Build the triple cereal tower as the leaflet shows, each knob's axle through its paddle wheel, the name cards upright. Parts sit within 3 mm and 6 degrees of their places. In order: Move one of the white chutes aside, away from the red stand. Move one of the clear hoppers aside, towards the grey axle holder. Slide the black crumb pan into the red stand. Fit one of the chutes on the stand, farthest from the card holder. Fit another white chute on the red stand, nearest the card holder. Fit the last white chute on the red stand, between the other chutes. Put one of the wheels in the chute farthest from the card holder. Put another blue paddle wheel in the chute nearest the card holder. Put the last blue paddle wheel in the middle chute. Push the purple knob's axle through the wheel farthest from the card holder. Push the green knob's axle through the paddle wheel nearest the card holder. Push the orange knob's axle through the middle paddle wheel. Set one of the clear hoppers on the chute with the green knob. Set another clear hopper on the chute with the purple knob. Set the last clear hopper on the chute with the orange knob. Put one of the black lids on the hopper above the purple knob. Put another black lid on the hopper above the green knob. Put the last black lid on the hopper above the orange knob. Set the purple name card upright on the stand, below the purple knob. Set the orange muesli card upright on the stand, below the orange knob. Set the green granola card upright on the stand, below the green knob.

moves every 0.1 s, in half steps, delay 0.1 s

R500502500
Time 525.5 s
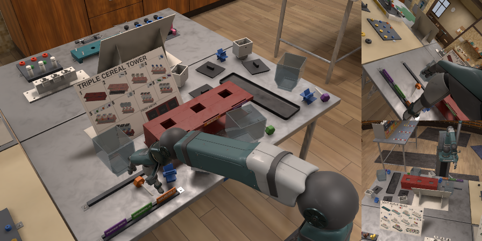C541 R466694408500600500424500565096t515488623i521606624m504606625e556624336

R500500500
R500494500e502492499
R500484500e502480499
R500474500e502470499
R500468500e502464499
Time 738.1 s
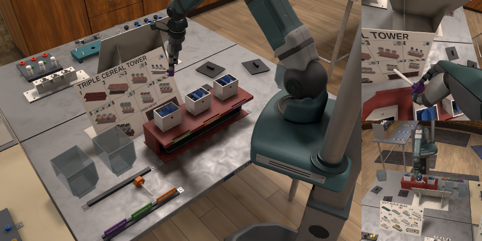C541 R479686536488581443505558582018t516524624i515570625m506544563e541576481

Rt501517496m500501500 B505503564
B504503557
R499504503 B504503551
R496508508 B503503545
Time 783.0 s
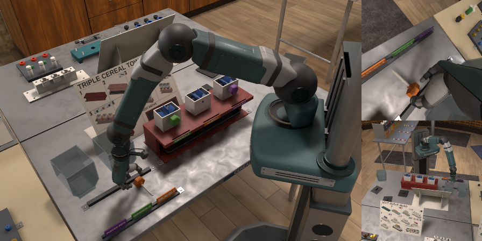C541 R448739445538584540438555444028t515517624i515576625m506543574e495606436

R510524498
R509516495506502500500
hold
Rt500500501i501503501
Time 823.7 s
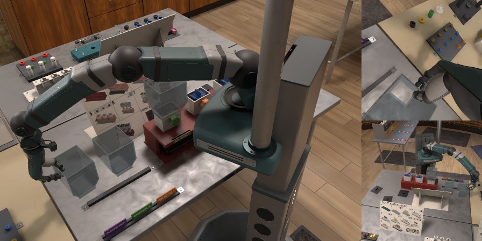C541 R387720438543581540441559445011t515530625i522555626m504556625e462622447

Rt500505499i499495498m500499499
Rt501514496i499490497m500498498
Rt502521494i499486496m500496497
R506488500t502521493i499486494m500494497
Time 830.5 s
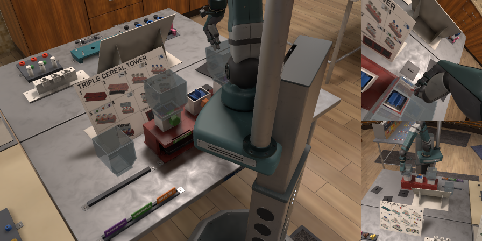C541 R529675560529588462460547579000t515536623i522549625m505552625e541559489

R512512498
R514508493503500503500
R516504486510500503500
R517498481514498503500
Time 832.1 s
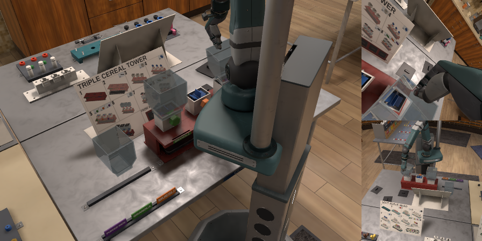C541 R529672558527592472461537584000t515535624i517549625m505550624e542556480

R513500512490502502500
R514500503t503518494i499486494
hold
hold
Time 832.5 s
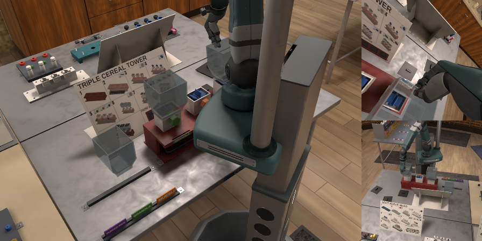C541 R529672560526590465463543582000t515535624i521548625m505552624e541557485

Ri500485492
hold
R512502498
R508504497499498503500
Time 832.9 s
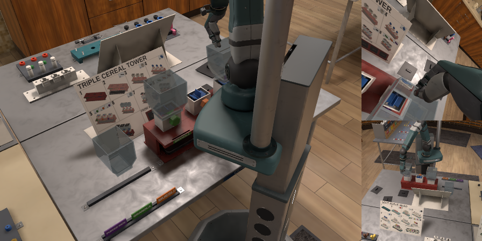C541 R529672560526590465463543582000t515535624i519548625m505552624e541557485

R502504495499496503500
R500504496499494503500
R500504496
R502506495499496503500
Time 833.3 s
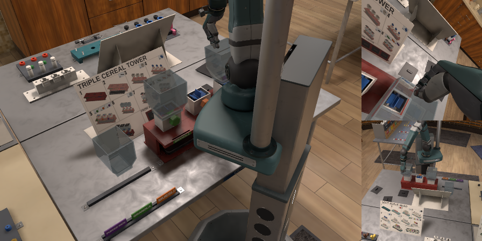C541 R527672560527590465461543581000t515536624i519549624m505552624e541557485

R504506494
hold
R510500498499498503500
hold
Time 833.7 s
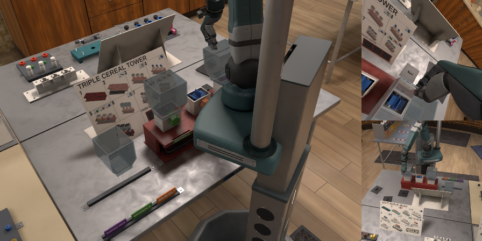C541 R525673559528590466460543581000t515536624i519549624m505552624e540557485

hold
R515500501
hold
R519504499
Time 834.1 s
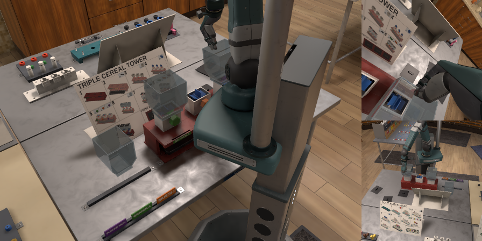C541 R525673559528590466459543580000t515536624i519549624m505552624e540557485

R521506499499502503500
R519508499
R517508500
R518506502
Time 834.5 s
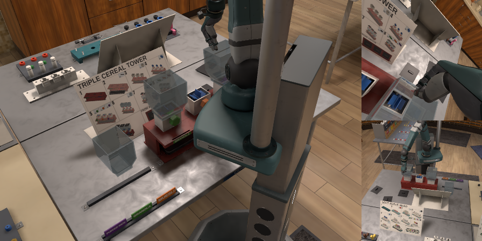C541 R526674558527590465460543581000t515536624i519549624m505552624e540558485

R520502501499500503500
R521500499
R521502499499502503500
R517506500
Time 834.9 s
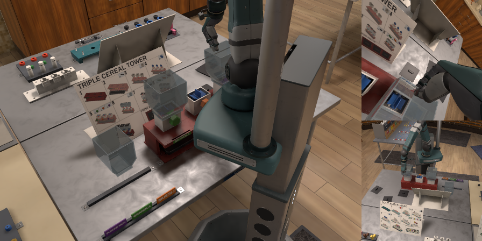C541 R527675559527590465460543581000t515536624i519549624m505552624e541558486

R515508499
R515506499
hold
hold
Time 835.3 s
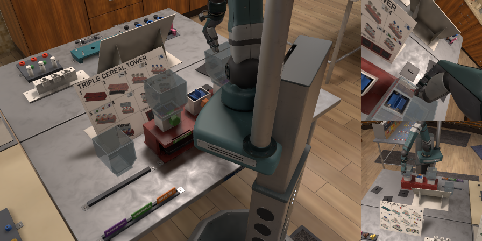C541 R527676558527590465461543581000t515536624i519549624m505552624e541558487

hold
hold
R519498495505498502500
R526496488511496502500
R528496483516496503500
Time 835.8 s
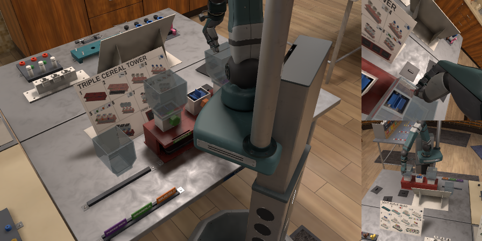C541 R527676558527590466461542582000t515536624i519549624m505552624e541558486

R527496486514496503500
R525498493
R523502498503498501500
hold
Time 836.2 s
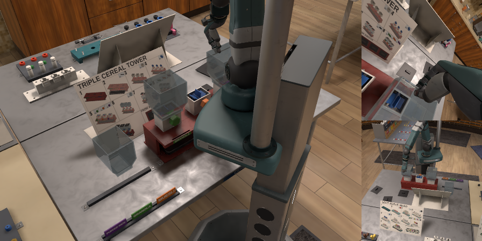C541 R529675556527593475459534584000t514536624i519549624m505552624e542556480

hold
Rt503513495i500488495
R522502501t501505499i500496499m500499500
Rt500499500i501501500m500501500
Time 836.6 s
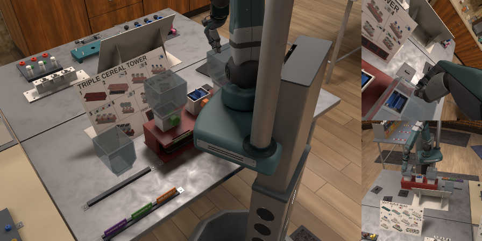C541 R529676556527593476459534584000t514536624i519549624m505552624e542556480

Rt501497500i500503500m500504500
Rt501496500i500505500m500506500
Rt501491500i500519501m500511501
Rt501494500i502515500m500510501
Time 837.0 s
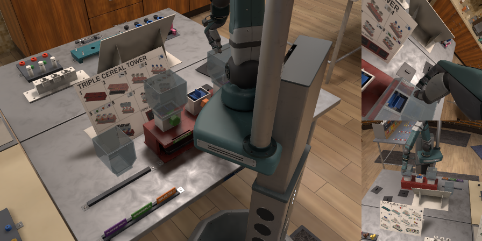C541 R529676556527593476459534584006t514532624i518551625m504555624e542556480

Rt501499500i502509500
hold
hold
R519498499
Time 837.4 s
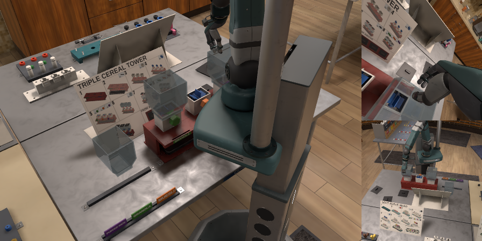C541 R529676556528593476459534584022t515528624i521565625m504565625e542556480

R519482499
R519466499
R517456500
R517454500
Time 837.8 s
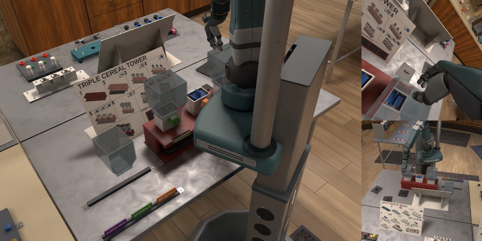C541 R529671556528593476459534584022t515528624i521565625m504565625e542555477

R518452502
R520452501
R520470501
R520488501
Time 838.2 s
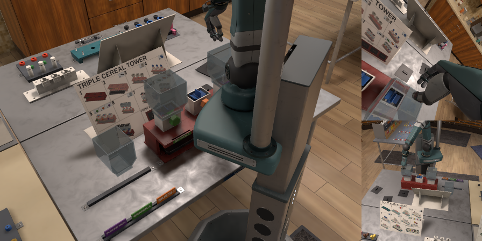C541 R529661556528593476459534584022t515528624i521565625m504565625e543554470

hold
hold
R487506488499488503500t500497500i501503500m500503500
R452508475496476501500
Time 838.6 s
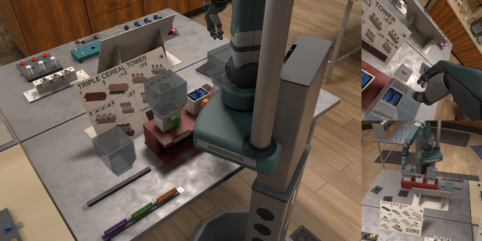C541 R529661556528593476458534584022t515528624i521565625m504565625e543554469

R420514461493464498500
R402518453491456499500i500501500
R391524446490452497500
R388526443490450497500
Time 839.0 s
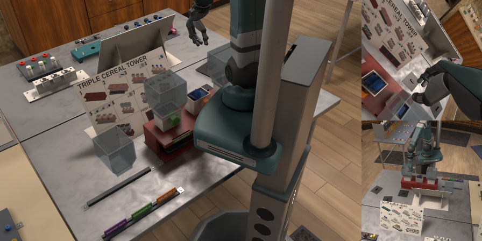C541 R511663548536591480439539569027t515526624i521568625m504568625e541554469

R384528440492450496500
R381528437492452496500
R381530433492454496500
R383532430492454495500
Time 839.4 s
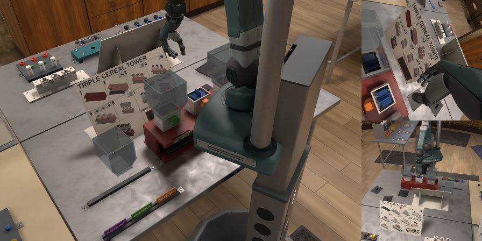C541 R487669537545589489421545542028t515526624i521568625m504568625e535555474

R386532427493454494500
R388534422493456494500
R392534416496456495500
R397532410496458495500
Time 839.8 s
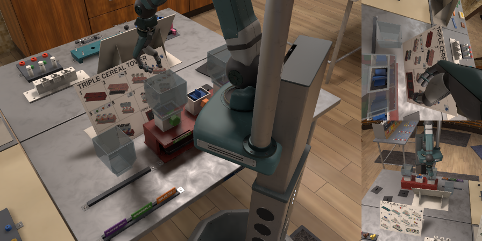C541 R465675523551586500415551513028t515526624i521568625m504568625e523558478

R403532406498458494500
R410534401498460494500
R416536394498460494500
R423536390498460494500
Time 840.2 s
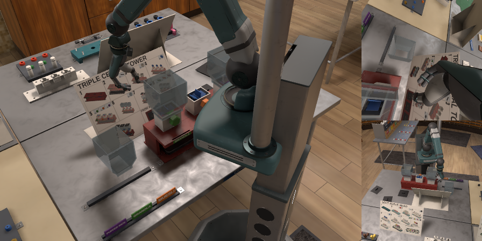C541 R446681506553584514417555487028t515526624i521568625m504568625e509563477

R429536388500462494500
R434536386500462494500
R436536385500464494500
R439538386500466494500
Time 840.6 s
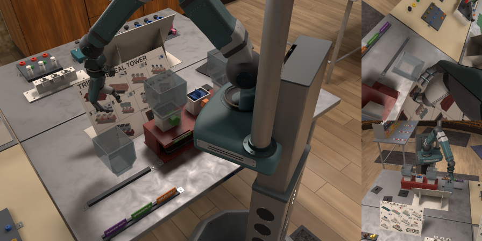C541 R431688484551581527427558464028t515526624i521568625m504568625e495570471

R442544395500470496500
R450550410500474496500
R467558440501482497500
R486560469
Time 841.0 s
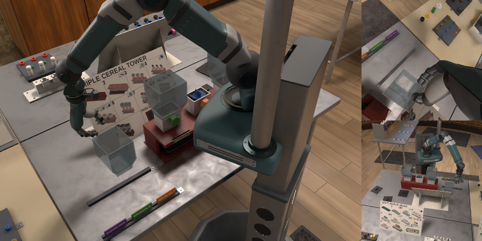C541 R419696465549579537438561450028t515526624i521568625m504568625e483579462

R498540490
R501516497
hold
hold
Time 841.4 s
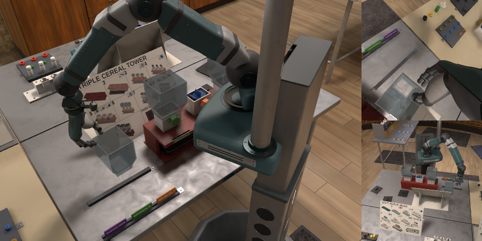C541 R418703463548579537439561449028t515526624i521568625m504568625e478585460

hold
hold
R504524499503498501500
R503546497
R503558497
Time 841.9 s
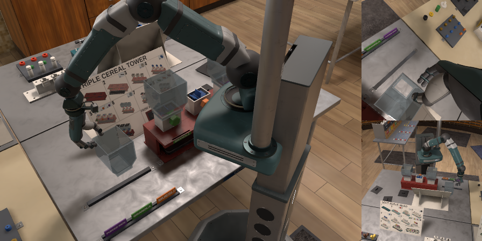C541 R418706463547580538439561449028t515526624i521568625m504568625e478586460

R503554497
R506542498
R504530499
R504526499
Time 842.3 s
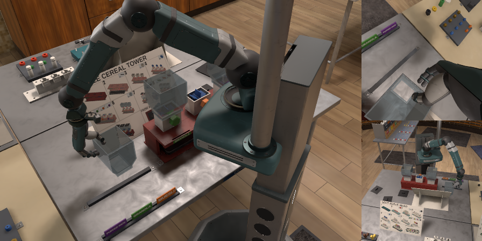C541 R418716463547580538439561449028t515526624i521568625m504568625e473591459

R504522499
R504516499
R502506499
hold
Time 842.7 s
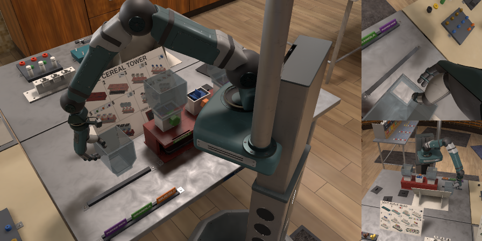C541 R418720463547580538439561449028t515526624i521568625m504568625e472594459

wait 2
Rt500504500i500496500m500495500
R504500499502500499500
Rt500504500i500496500m500495500
Rt500504500i500496500m500495500
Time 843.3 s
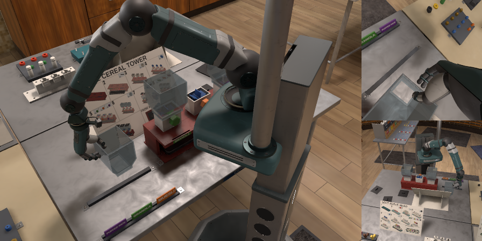C541 R418719463547579538439561449021t515529624i521565625m504564625e472594459

Ri500496500m500495500
Rt500503500i500496500m500495500
Rt500504500i500496500m500495500
Rt500499500i500496500m500495500
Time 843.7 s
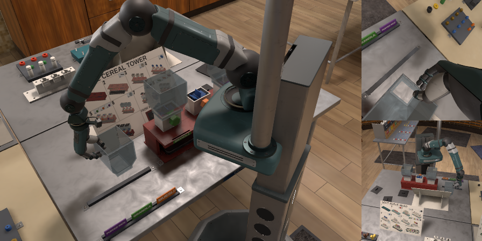C541 R418719463548579538439561449012t515532624i521560625m504558625e472594459

Ri500495500m500499500
Ri500495500
Ri500495500
Rt500502500i500499500m500498500
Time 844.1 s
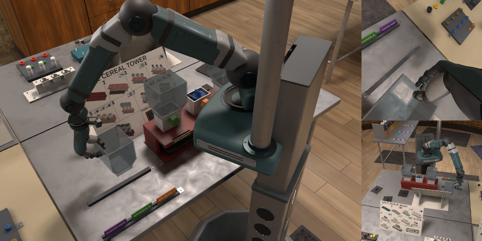C541 R418719463547579538439561449011t515530624i521555626m504557626e472594459

Rt501510498i499496498m500496499
Rt501518495i499491496m500494497
R502498499t502521492i499488494m500492496
R502478499t502518494
